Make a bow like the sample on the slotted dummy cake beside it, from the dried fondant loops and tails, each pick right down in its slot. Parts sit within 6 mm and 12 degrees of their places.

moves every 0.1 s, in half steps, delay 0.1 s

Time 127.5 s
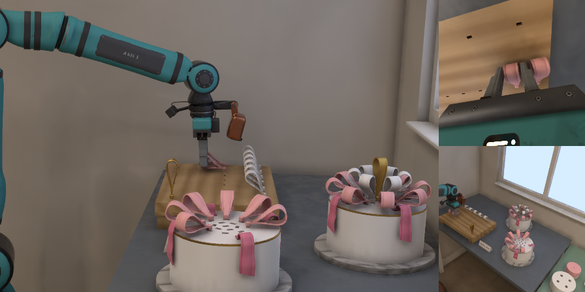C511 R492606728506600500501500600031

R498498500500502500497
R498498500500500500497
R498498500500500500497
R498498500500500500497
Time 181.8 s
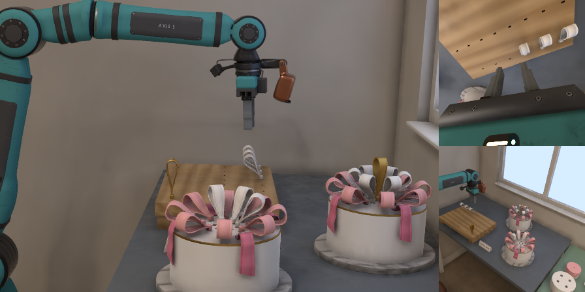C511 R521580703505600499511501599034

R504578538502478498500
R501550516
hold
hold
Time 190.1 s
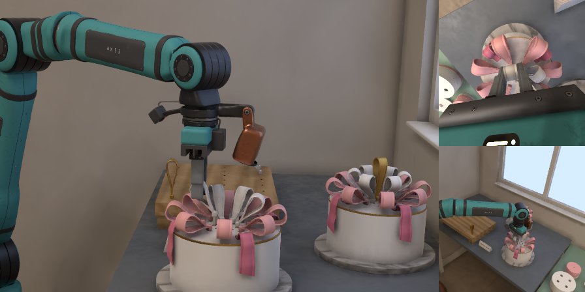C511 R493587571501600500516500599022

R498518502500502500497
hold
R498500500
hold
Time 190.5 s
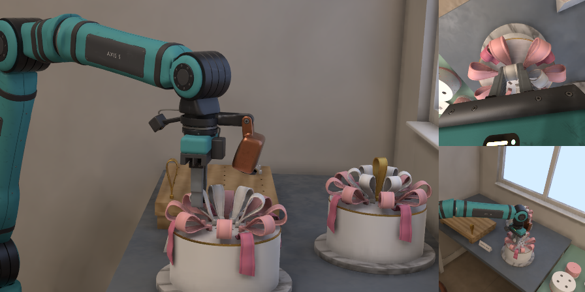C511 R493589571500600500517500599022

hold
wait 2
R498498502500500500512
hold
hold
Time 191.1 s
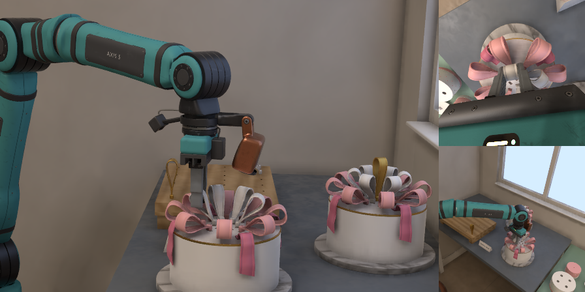C511 R493589571500600500517500599034

hold
R496496501
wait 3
R498474500
R498446500
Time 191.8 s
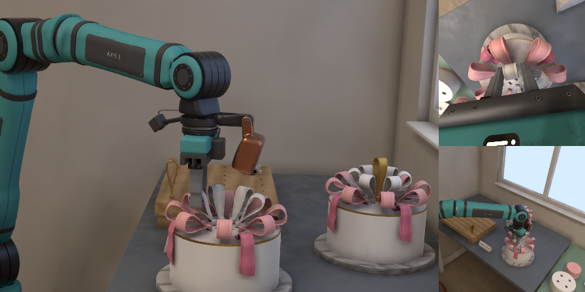C511 R493589571500600500517500599034

R498404502
R500378510
R505374544500498498500
R513390587500496498500
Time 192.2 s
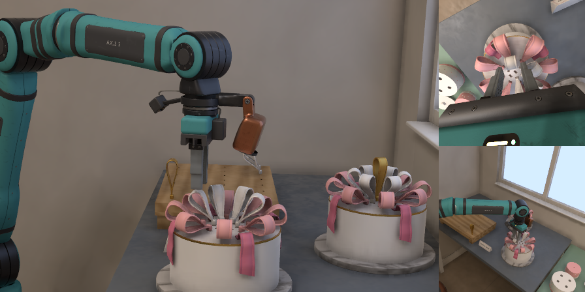C511 R493572572501600500517500599034

R522422628
R527450654500496498500
R530474663500496498500
R530488669502494498500
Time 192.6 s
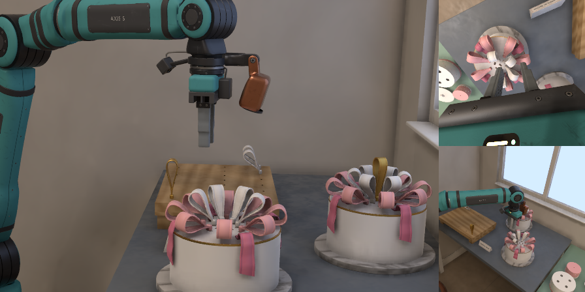C511 R497563591501600499515501599034

R529494670
R530498672502494498500
R530498670
R529498672500496498500
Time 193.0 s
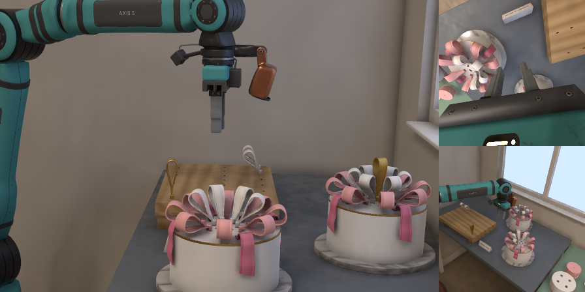C511 R502562618502600499512501599034

R530498672502496498500
R529498672502496498500
R530500672502496498500
R531502670502496498500
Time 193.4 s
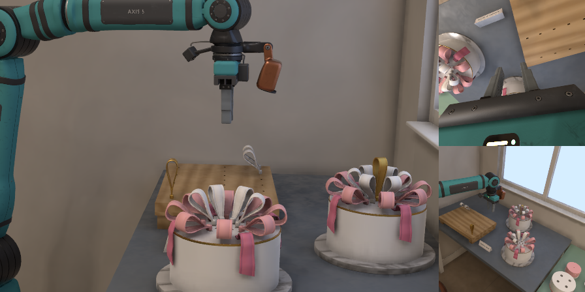C511 R507562645503600499510501600034

R530504672502496498500
R529508670502496498500
R530514670502494498500
R531520670
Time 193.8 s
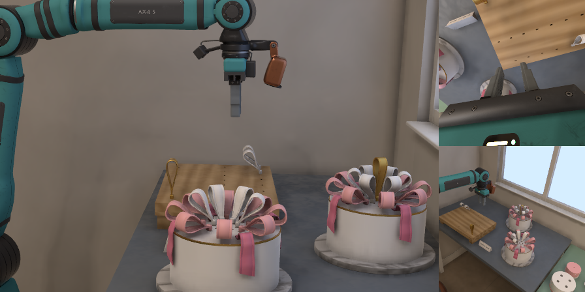C511 R512563672504600499507501600034

R532528668502496498500
R532538666502496498500
R529552661502496498500
R528568653500496498500
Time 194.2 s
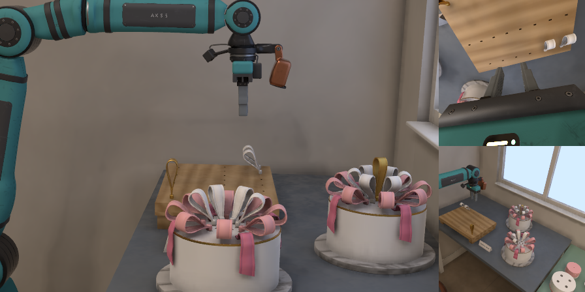C511 R518569702505600499504500600034

R524588629500496498500
R518600603500496498500
R512594566502496498500
R505580536
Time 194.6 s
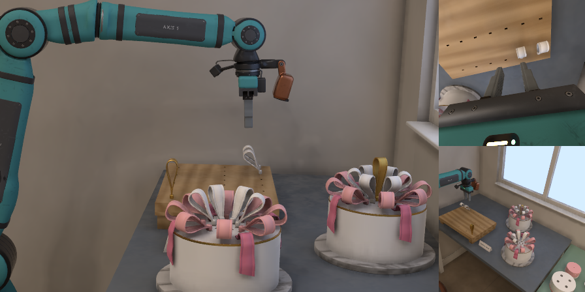C511 R521582719505600499502501600034

R502550514
hold
hold
hold
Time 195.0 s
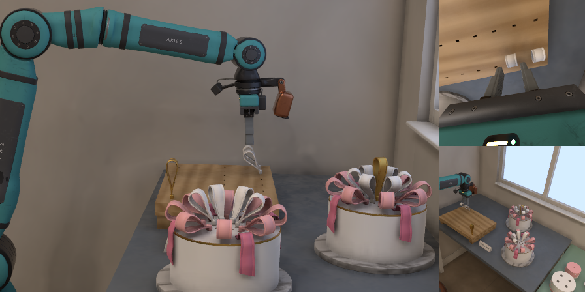C511 R522590722506600500501500600034

hold
hold
R498498500
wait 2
R500526500
R500550500
R498566500
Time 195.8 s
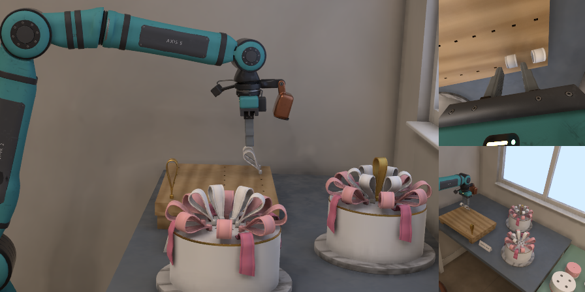C511 R522593722506600500501500600034

R498558500
R496538500
hold
hold
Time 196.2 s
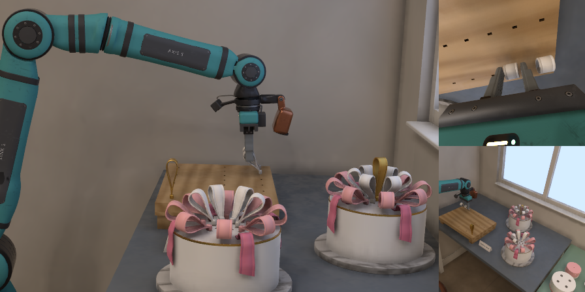C511 R522602722506600500501500600034

hold
hold
R498496500500500500497
hold
R498498500500500500497
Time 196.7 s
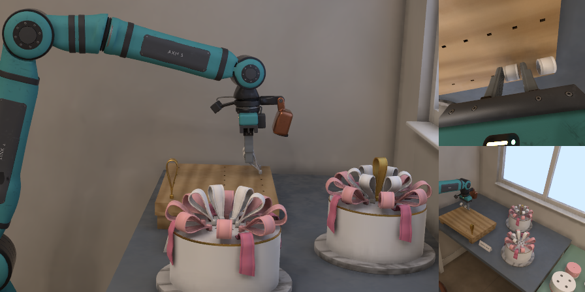C511 R522602722506600500501500600031

hold
R498498500500500498497
hold
R498496500500500500497
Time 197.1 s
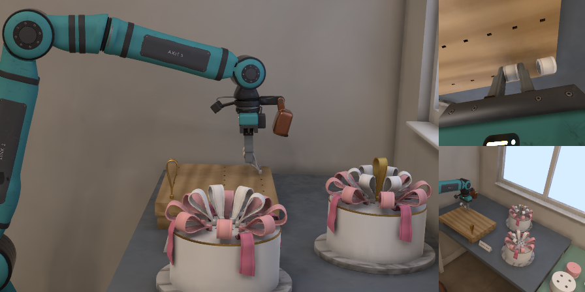C511 R522602722506600500501500600025

R498498500500500500500
R498498500500500500497
hold
R498484500
R496462500
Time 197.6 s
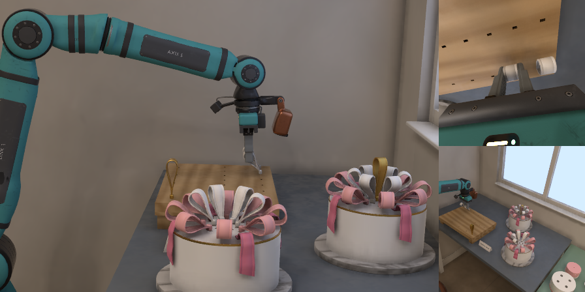C511 R522602722506600500501500600022

R496436500
R492414500
R492394490500496500500
R490376472500490502500
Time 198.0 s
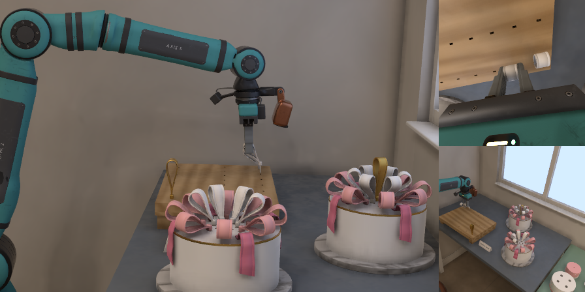C511 R522592722506600500501500600022

R487374436500482502500
R482386398500476502500
R476410363500474502497
R474432342500474502500
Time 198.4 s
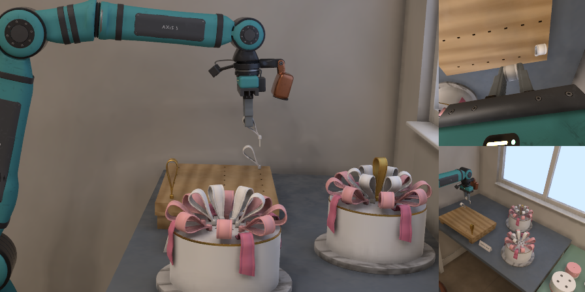C511 R520573712505600501492500600022

R471454330498474502500
R472470324498474502497
R472482324498474502500
R471488322498474502500
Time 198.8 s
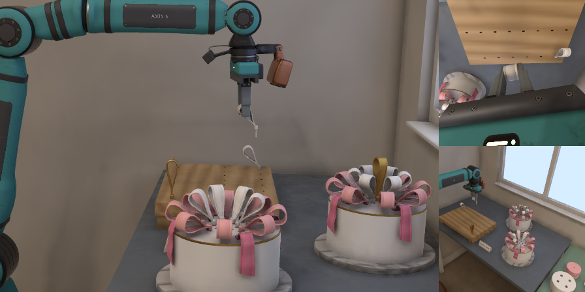C511 R515565681504600502475499597022

R471494321498474501500
R471496321498474501500
R471498322497474501500
R470500322497474501500
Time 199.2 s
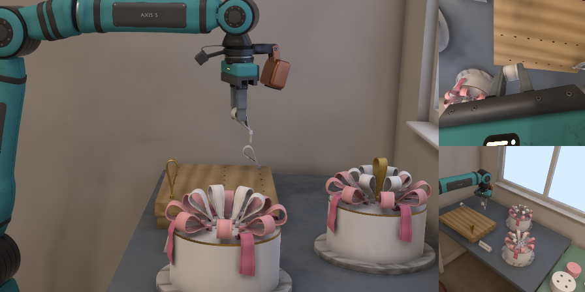C511 R511565653503600502462500592022

R472500324497474503500
R472500322497474503500
R471498322496474503500
R470500322497474501500
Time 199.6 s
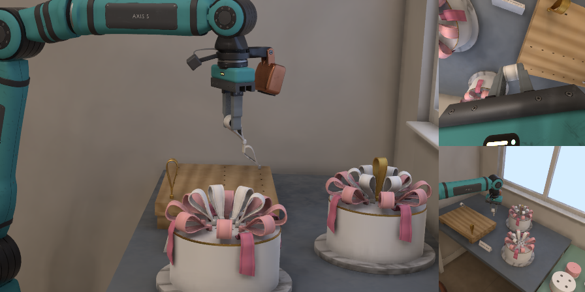C511 R507565628502600502450500587022

R472500322497474501500
R473500322497474501500
R472500321498472503500
R473500321498472503500
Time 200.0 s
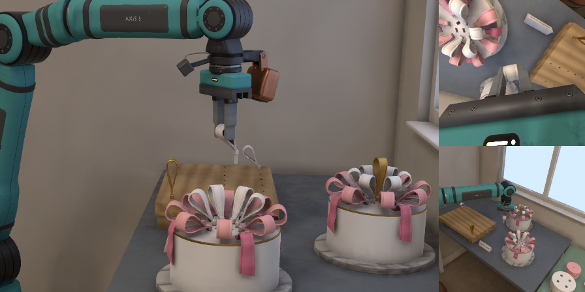C511 R503565599502600501438500578022

R472500327497474503500
R474502334496476502500
R476504358497480500500
R480510388497484500500
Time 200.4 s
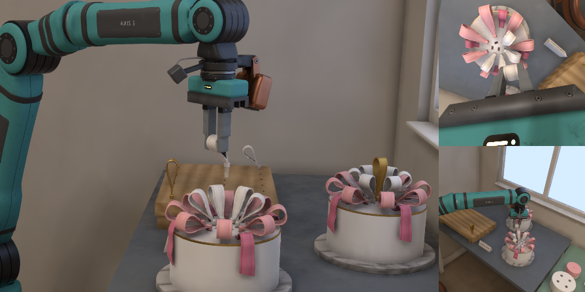C511 R499565569500600500426500567022

R486510426499488501500
R491508463
hold
hold
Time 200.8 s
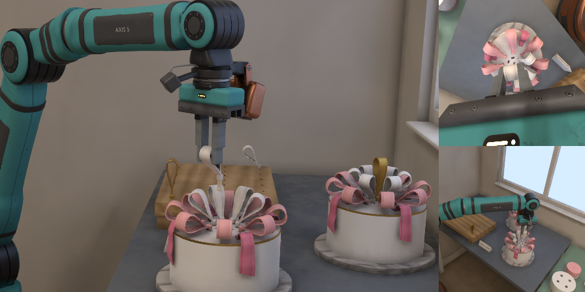C511 R497567559500600500423500564022

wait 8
R497496503
hold
hold
R497520503
R497548500
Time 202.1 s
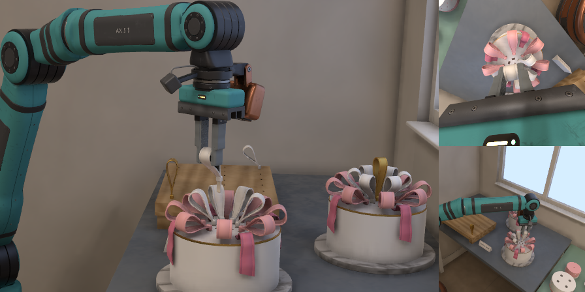C511 R497567559500600500423500564022

R497572500
R497582500
R497570503
R497554503
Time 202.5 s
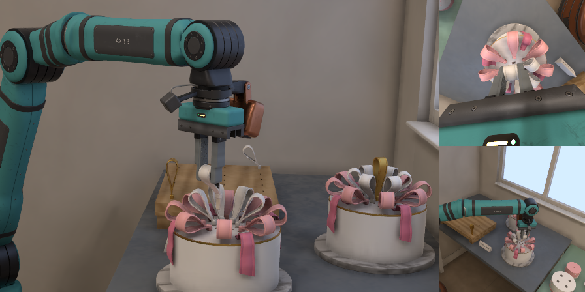C511 R497580559500600500423500564022

R497540503
R498532501
R498530501
R498526501
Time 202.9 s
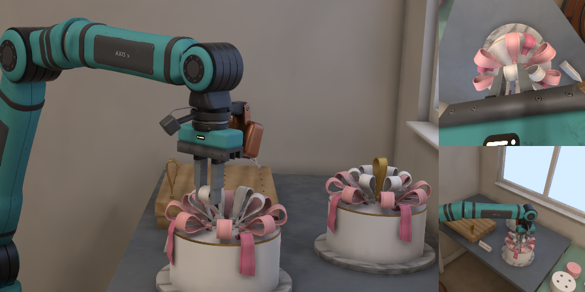C511 R497586559500600500423500564022

R497518503
hold
hold
hold
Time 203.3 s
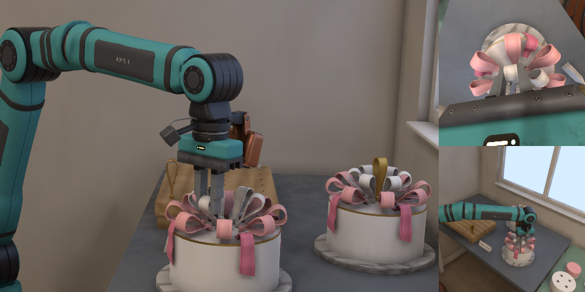C511 R497589559500600500423500564022

R497498500500500500512
hold
hold
hold
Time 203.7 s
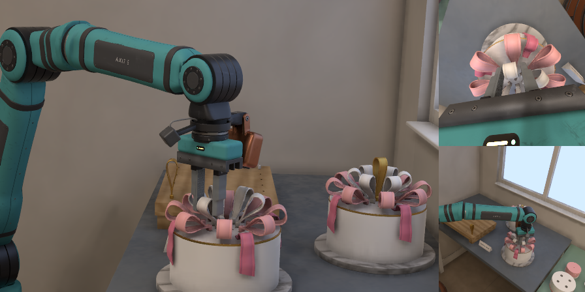C511 R497589559500600500423500564034

R497496503
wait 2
R498472501
R498442501
R498400504
R499374514500504500500
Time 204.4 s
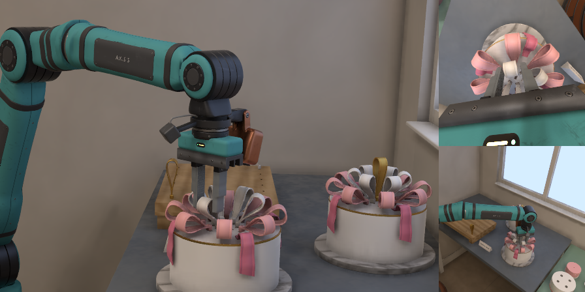C511 R497582559500600500423500564034

R505382556502510499500
R512408605502516499500
R520444649502520499500
R521468670501524499500
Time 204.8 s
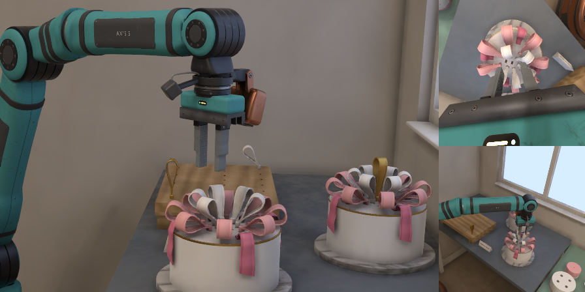C511 R499567569500600500426500568034

R521486676501524499500
R521494678501524499500
R521498679501524499500
R522498677501524498500
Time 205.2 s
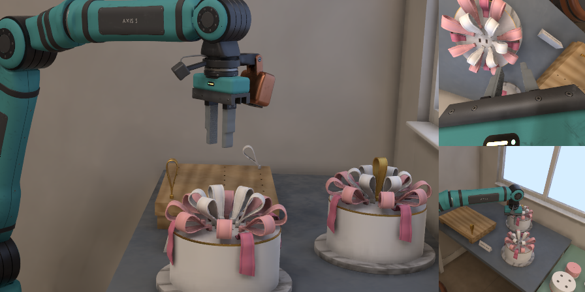C511 R503565597501600500436500577034

R522498677502524497500
R522498678502524497500
R522496679502524497500
R523496679501524498500
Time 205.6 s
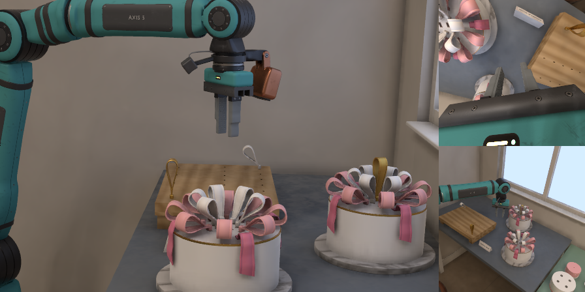C511 R507565625502600501447500585034

R523498677501524498500
R523500677501524498500
R521500679504524497500
R523502678504524497500
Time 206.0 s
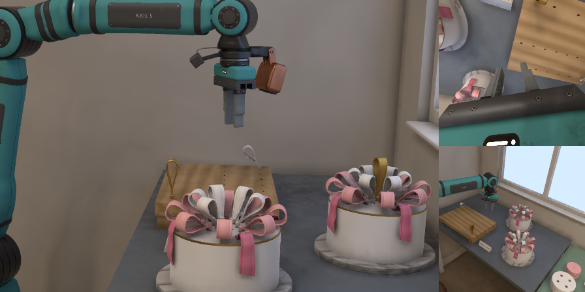C511 R510565653502600500459501591034

R523504680503522497500
R523506678501522496500
R524510678501524498500
R523516677501524498500
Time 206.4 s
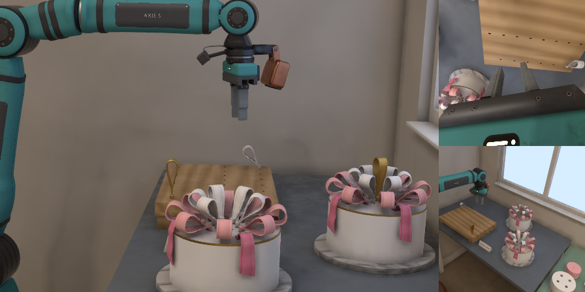C511 R514566682504600500471501596034

R523524677502524499500
R523532675503524497500
R523542672503524496500
R524556665502524498500
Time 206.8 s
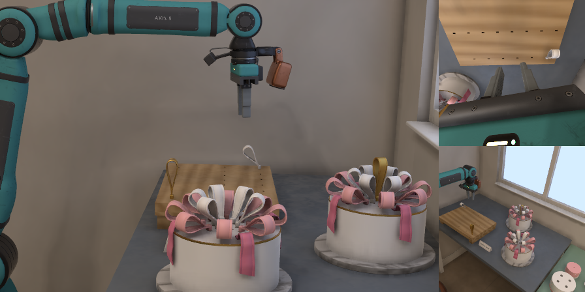C511 R518570710505600500484501599034

R522574648502522498500
R517586623502520498500
R512586585502516498500
R506574548502514498500
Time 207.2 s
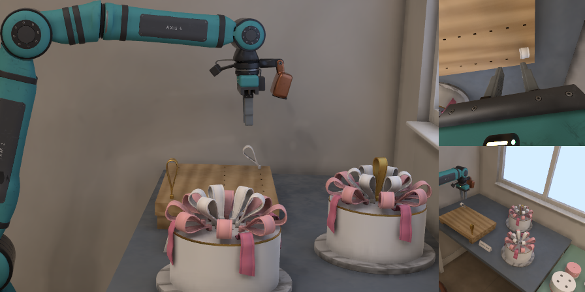C511 R522582733505600500497501600034

R501550522
hold
hold
hold
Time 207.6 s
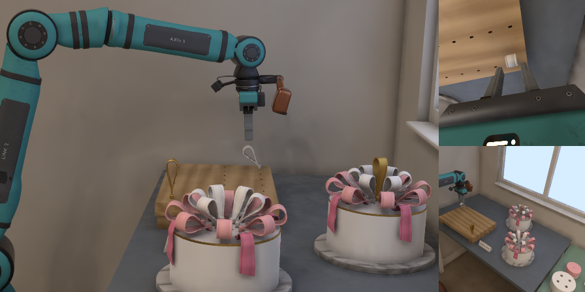C511 R522590737506600500502500600034

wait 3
R500498498
hold
hold
R498524498
R498550498
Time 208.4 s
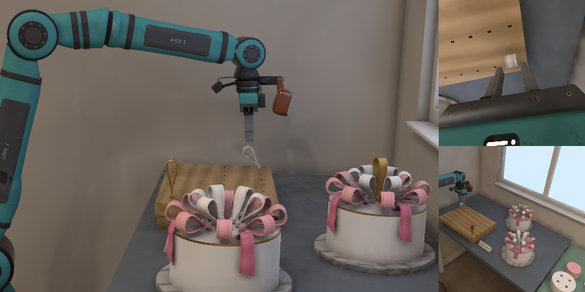C511 R523591737506600500501500600034

R498566498
R500560500
R498538500
hold
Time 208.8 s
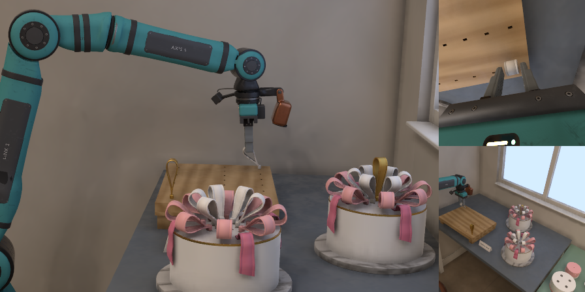C511 R523600737506600500501500600034

hold
hold
hold
R498498500500500500497
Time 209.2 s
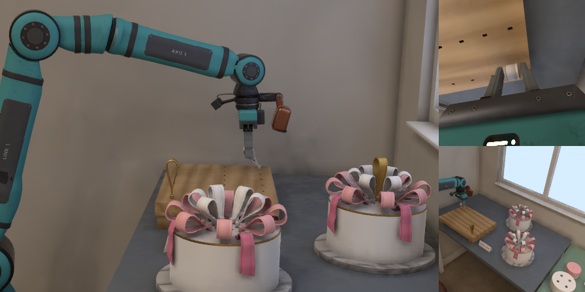C511 R523602737506600500501500600034

hold
R498498500500500500497
hold
R498498500500500500497
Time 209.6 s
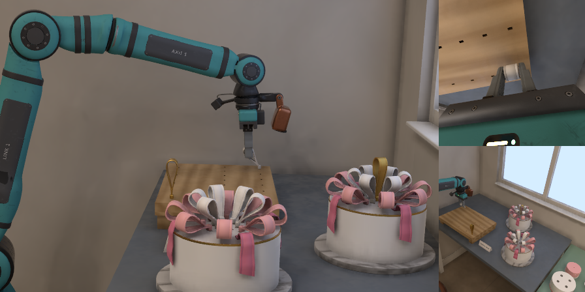C511 R523602737506600500501500600028

hold
R498496498500500500497
hold
R500496498500500500497
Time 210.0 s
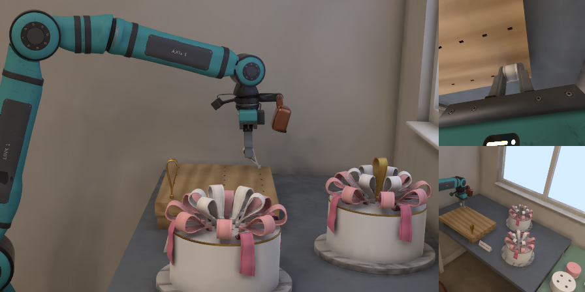C511 R523602737506600500501500600022

hold
R498486500498500500497
R496464500498500500497
R494436500
R492412500500500498500
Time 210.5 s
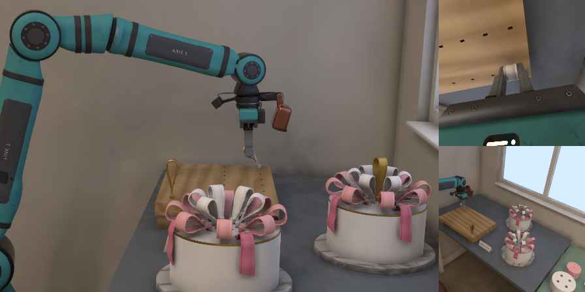C511 R523599737505600500501500600022

R492394488500492500500
R494376470500478500500
R494374436500464502500
R490386398500454500500
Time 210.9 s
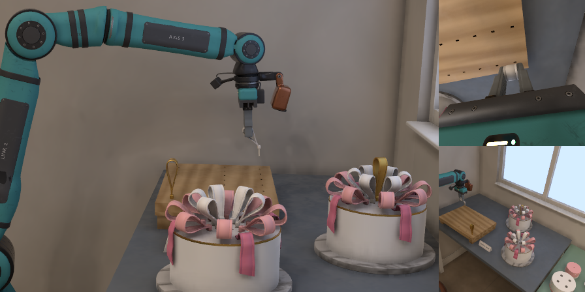C511 R522582734506600500495500600022

R487408363500450502500
R485432340500448502500
R486454329500448502500
R485470325499448502500
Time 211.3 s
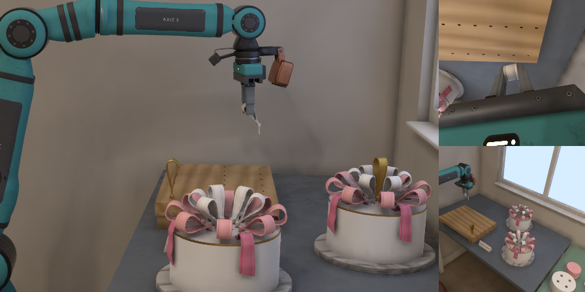C511 R520568713504600502468500595022

R486480322497448501500
R484488321497446501500
R486494320497446501500
R485496320497446501500
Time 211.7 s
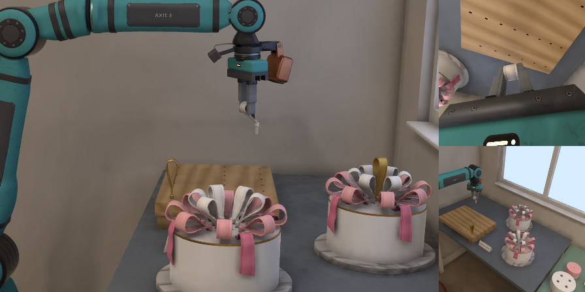C511 R518565681503600503439500579022

R486498319497448500500
R485498319497448500500
R486500320497448500500
R486498320496448501500
